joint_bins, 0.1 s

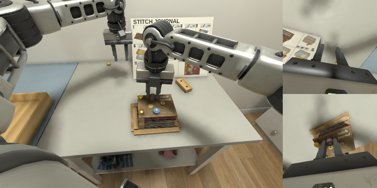R joints 88 -11 -87 68 -93 93 59, 415 130 112, 0 -1 -100, 33 -94 1, 22. L joints 98 47 -97 69 -84 91 -127, 541 338 147, 0 0 -100, -51 86 0, 38. Torso joints 345. Base. Head 25 46. Camera 113 35 439, 63 30 -72, 43 -90 0

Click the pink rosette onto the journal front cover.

127 128 127 128 127 127 128 0 128 128 128 128 128 128 128 89 128 128 128 128 128 128
